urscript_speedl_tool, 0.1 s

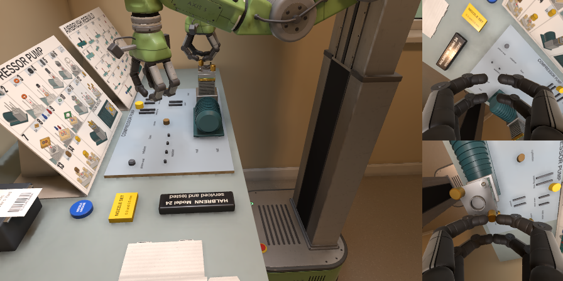R -31 281 920, 2 99 12, -97 0 22, 10, tips 18 -14 130, 18 13 130, -18 6 129, -18 -7 129. L -131 272 601, 0 100 0, -69 0 73, 15, tips 19 15 131, 18 -16 131, -18 -15 130, -18 15 130. Base. Camera 1278, 0 55 84, 100 0 0

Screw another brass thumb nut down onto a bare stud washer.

speedl(in_tool([0.000, 0.000, 0.000, 0.00, 0.00, 0.00]), a=5) # right
rq_move(226) # right
set_thumb([0.000, -0.013, 0.002]) # right
set_index([0.000, 0.019, 0.002]) # right
set_middle([0.000, 0.016, 0.002]) # right
set_ring([0.000, -0.016, 0.002]) # right
speedl(in_tool([0.000, 0.000, 0.000, 0.00, 0.00, 0.00]), a=5) # left
rq_move(225) # left
set_thumb([0.000, 0.000, 0.000]) # left
set_index([0.000, 0.000, 0.000]) # left
set_middle([0.000, 0.000, 0.000]) # left
set_ring([0.000, 0.000, 0.000]) # left
set_base([0.000, 0.000, 0.00])
